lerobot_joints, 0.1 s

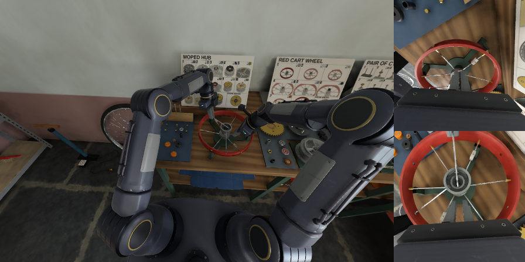R joints -7 30 -13 102 15 37 -76, 508 -162 94, 20 37 -91, 87 -49 -1, 15. L joints -19 61 3 48 -4 80 84, 584 -29 132, -14 -25 -96, 87 -49 0, 2. Torso joints 479. Base. Head 5 52. Camera 49 6 678, 61 5 -79, 9 -100 0
{"right_j1.pos": -7.5, "right_j2.pos": 30.3, "right_j3.pos": -12.6, "right_j4.pos": 102.2, "right_j5.pos": 15.1, "right_j6.pos": 37.2, "right_j7.pos": -76.4, "right_grip.pos": 13, "left_j1.pos": -19.5, "left_j2.pos": 61.4, "left_j3.pos": 2.6, "left_j4.pos": 48.2, "left_j5.pos": -4.5, "left_j6.pos": 80.0, "left_j7.pos": 83.8, "left_grip.pos": 2, "t1.pos": 479.4, "forward.pos": 0.0, "left.pos": 0.0, "turn_left.pos": 0.0, "pan.pos": 5.0, "tilt.pos": 51.9}

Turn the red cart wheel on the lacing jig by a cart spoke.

{"right_j1.pos": -7.7, "right_j2.pos": 30.6, "right_j3.pos": -12.6, "right_j4.pos": 101.8, "right_j5.pos": 15.1, "right_j6.pos": 37.3, "right_j7.pos": -76.1, "right_grip.pos": 13, "left_j1.pos": -19.5, "left_j2.pos": 61.3, "left_j3.pos": 2.6, "left_j4.pos": 48.8, "left_j5.pos": -4.5, "left_j6.pos": 79.5, "left_j7.pos": 83.8, "left_grip.pos": 0, "t1.pos": 479.4, "forward.pos": 0.0, "left.pos": -0.1, "turn_left.pos": 0.0, "pan.pos": 5.0, "tilt.pos": 51.9}
